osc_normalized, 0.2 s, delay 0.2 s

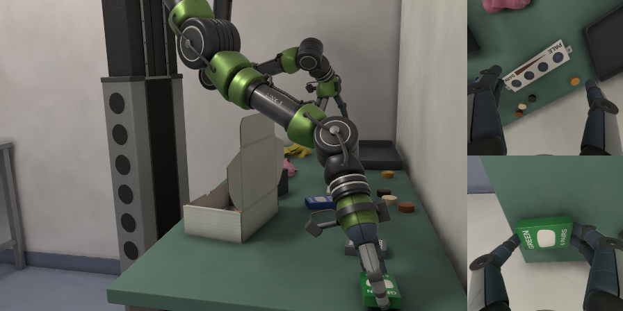R 677 -370 26, 27 10 -96, -33 95 0, 74, tips 0 -46 145, 12 45 146, -12 45 147. L 393 287 189, 6 8 -99, 38 92 10, 126, tips 0 75 145, 12 -74 147, -12 -74 147. Base. Camera 799 -1011 374, -50 84 -20, 86 50 -4

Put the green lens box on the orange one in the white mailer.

[-0.003, 0.001, 0.077, 0.000, 0.000, 0.000, 0.08, 0.000, 0.000, 0.000, 0.000, -0.007, 0.000, 0.000, -0.009, 0.000, 0.000, 0.000, 0.000, 0.000, 0.000, 0.000, -1.00, 0.000, 0.000, 0.000, 0.000, 0.000, 0.000, 0.000, 0.000, 0.000, 0.000, 0.000, 0.000]
